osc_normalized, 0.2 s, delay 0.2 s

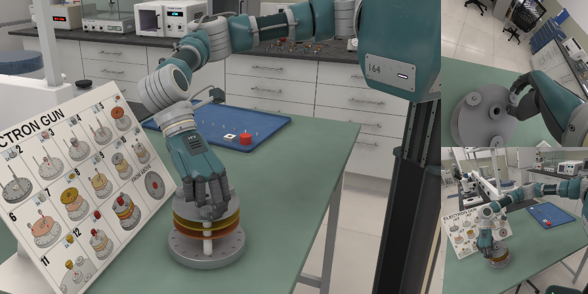R 546 51 120, 0 1 -100, -16 99 1, 31, tips 15 24 124, 23 69 125, 6 69 126, -10 41 66, -21 39 59. Base. Camera 805 635 523, -40 -82 -41, -90 44 -1

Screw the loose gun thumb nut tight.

[0.001, 0.005, -0.001, 0.008, 0.002, 0.464, 0.36, 0.000, 0.000, 0.000, 0.000, 0.000, 0.000, 0.000, 0.000, 0.000, 0.000, 0.000, 0.000, 0.000, 0.000, 0.000, 0.000, 0.000, 0.000]
